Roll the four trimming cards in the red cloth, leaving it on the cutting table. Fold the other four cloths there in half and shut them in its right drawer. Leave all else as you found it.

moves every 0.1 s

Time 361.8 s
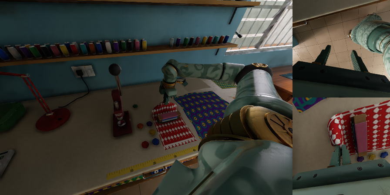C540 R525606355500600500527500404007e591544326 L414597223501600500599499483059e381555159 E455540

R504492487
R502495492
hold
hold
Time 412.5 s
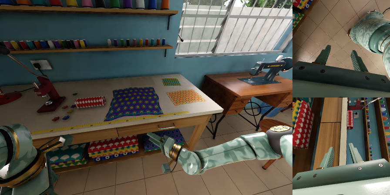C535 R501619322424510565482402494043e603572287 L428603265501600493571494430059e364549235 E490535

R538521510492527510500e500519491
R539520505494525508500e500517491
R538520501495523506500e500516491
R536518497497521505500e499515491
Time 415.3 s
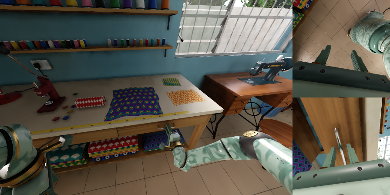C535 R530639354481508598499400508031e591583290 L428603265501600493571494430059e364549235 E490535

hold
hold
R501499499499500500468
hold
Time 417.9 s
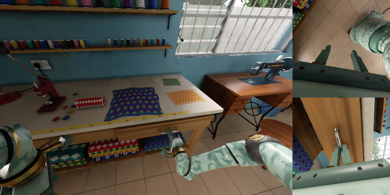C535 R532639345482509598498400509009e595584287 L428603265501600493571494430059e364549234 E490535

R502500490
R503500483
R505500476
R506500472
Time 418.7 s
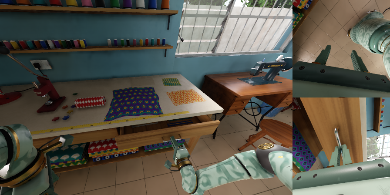C535 R535639330482509598499400509009e600587281 L428603265501600493571494430059e364549234 E490535

R506500471
R506500471
R506500470
R506501470
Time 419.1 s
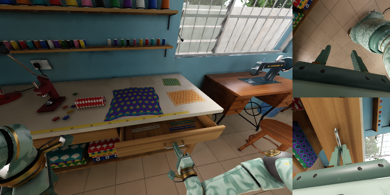C535 R536639322482509598499400509009e603589276 L428603265501600493571494430059e364549234 E490535

R506501471
R506501471
R507501470
R507501470
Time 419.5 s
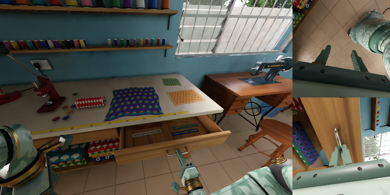C535 R538638311482508598499400508009e605591271 L428603265501600493571494430059e364549234 E490535

R507501470
R507501470
R507501470
R507501471
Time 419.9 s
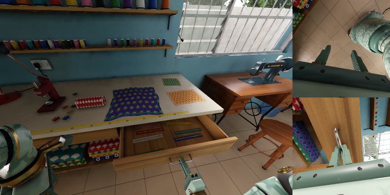C535 R540638301482508598499400508009e608593266 L428603265501600493571494430059e364549234 E490535

R507501470
R507501470
R507501469
R508502467
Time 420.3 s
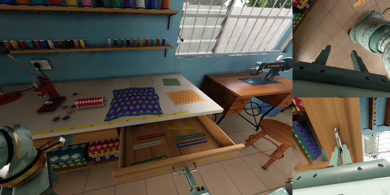C535 R542638291482508598499400508009e609595260 L428603265501600493571494430059e364549234 E490535

R507502469
R506502476
R505502484
R504502490
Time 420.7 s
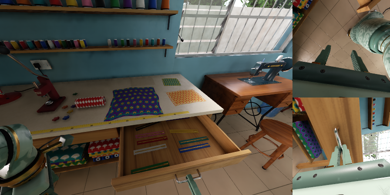C535 R543638285482508598499400508009e610596256 L428603265501600493571494430059e364549234 E490535

hold
hold
R501499499500500500500
hold
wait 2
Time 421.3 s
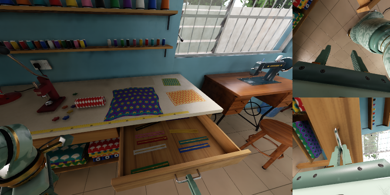C535 R543638285482508598499400508009e610596257 L428603265501600493571494430059e364549235 E490535

R500500500
hold
hold
hold
R500500500500500500511
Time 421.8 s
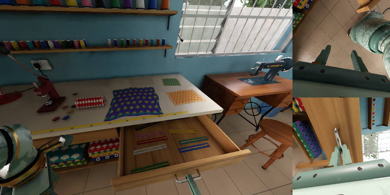C535 R543638285482508598499400508009e610597257 L428603265501600493571494430059e364549235 E490535

hold
hold
hold
R500499499500500500514
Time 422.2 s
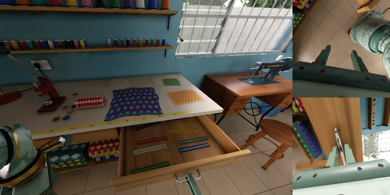C535 R543638285482508598499400508032e610596257 L428603265501600493571494430059e364549235 E490535

hold
R501500497
R504501487499500500500
R506501476
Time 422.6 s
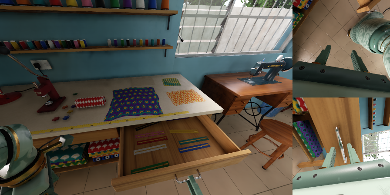C535 R544639283482509598499400509034e610597255 L428603265501600493571494430059e364549235 E490535

R506500473
R505500476
R503500487
hold
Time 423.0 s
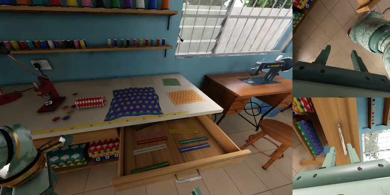C535 R546639274482509598499400509034e612598250 L428603265501600493571494430059e364549235 E490535

hold
R499499500 L500499500
R500495500e503495492 L500495499e500495499
R500488500e508487482 L500488499e501488497
R500482499e509480476 L500481499501500500500e502481495
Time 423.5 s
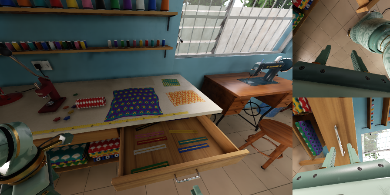C535 R545638275482509598499400509034e613598247 L428602267501600493571495430059e364549235 E490535

R500477499e509476475 L500477499e502477495
R500474499501499500500e508475477 L500474499e503475495
R501477499e506476481 L500477500e503477496
R501480499500500500500e504478484 L500479500e503478496
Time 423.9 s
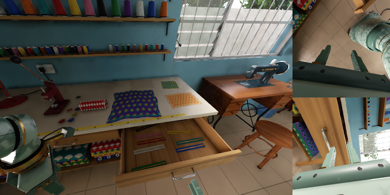C535 R545637280481508598499400508034e615597242 L427601271501600494571495430059e364548238 E490535

R500481500e503479486 L500480499e503479496
R500480500e502479486 L500480499e503479496
R500479499e503478485 L500479500e503478496
R500479499e502478485 L500479500e503477496
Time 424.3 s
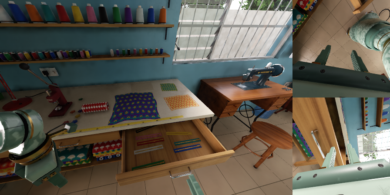C535 R544637284481508598499400508034e616597240 L426601276501600494571495430059e364548240 E490535

R500480499e502479485 L500480500e503478496
R500479500e502479485 L500479500e503478497
R500479500e502479483 L500478500e503477497
R500480499499500500500e501480482 L501480500e503478497
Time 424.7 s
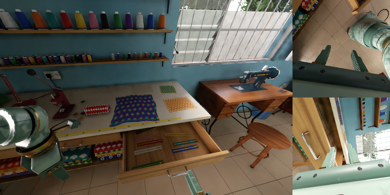C535 R543637287481508598499400508034e616596236 L426601279501600494571495430059e365547242 E490535

R500485499e499482481 L500485500e503481497
R500492500e498488482 L500492500e502487498
Re499495487 L500498500499500500500
hold
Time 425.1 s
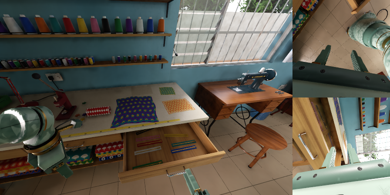C535 R543640290481509598499400509034e615598232 L425604282501600493571494430059e365547244 E490535

R500499500
hold
hold
R494494516494500499500 L503498509501503500500
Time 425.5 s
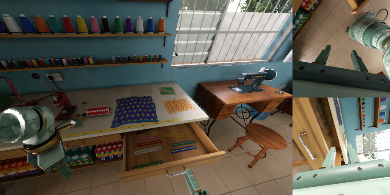C535 R543640290482510598498401510034e615597232 L425604282501600493571494429059e365547244 E490535

R488489532489500498500 L505497519501505500500
R486487539488500498500 L506496524501506500500
R486487538488500497500 L506496524501506500497
R486486536487499497500 L506496522501506500500
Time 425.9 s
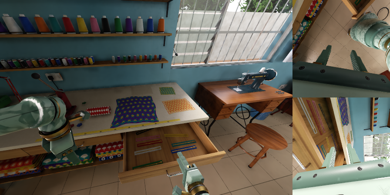C535 R537635305483526595495403526034e614598239 L428602291500600494565495424056e369547251 E490535

R486486536487499498500e493504528 L506496522501506500500
R486487536487500498500e489505531 L506496523501506500500
R486486537487500498500 L506496523502506500500
R486486535487500498500 L506496522502506500500
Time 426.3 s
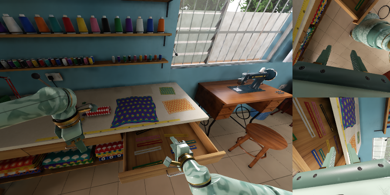C535 R531629321483544588492410544034e609600252 L430601301500600495557496418056e374547258 E490535

R486487532487500498500 L506497522501506500496
R486486529486500497500 L506496523501506499500
R486485525485500497503 L506496523501506499500
R486484520484500498500e472501536 L506496522502506500500
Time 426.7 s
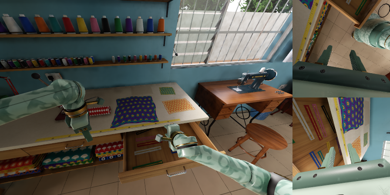C535 R524622335486564575487423563037e599603266 L433599312500600496549496413052e379547265 E490535

R486484517483500498500 L506496522502506500500
R486483516483500497500 L506496523501505500500
R486483515483500497500 L506496523501505500497
R486482514483500497500 L506496522502506500500
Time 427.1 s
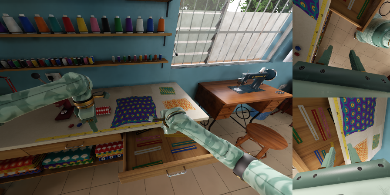C535 R518615343489582557484442580037e585601281 L436598322500600497541497409049e385547271 E490535

R485482514484500497503 L506496522502506500500
R485482514484500497500 L507497523501506500500
R486482514483500497505 L507496523501506500497
R486481514483500497500e477464531 L507496522501506500500
